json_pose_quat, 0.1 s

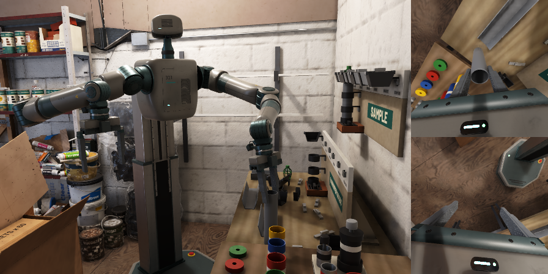R 339 -511 342, 0 0 -100, 0 100 0, 128. L 720 -44 186, 20 -1 -98, 7 100 0, 49. Base. Camera 1427 -992 640, -73 65 -18, 67 74 -3
{"right": {"position": [0.339, -0.511, 0.342], "rotation": [0.001, 0.000, -1.000, -0.001], "gripper": 0.128}, "left": {"position": [0.720, -0.044, 0.186], "rotation": [0.098, 0.037, 0.994, -0.003], "gripper": 0.049}, "base": [0.000, 0.000, 0.000]}

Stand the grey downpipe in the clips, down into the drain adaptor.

{"right": {"position": [0.338, -0.511, 0.342]}, "left": {"position": [0.715, -0.041, 0.229], "rotation": [0.098, 0.029, 0.995, -0.002], "gripper": 0.044}}
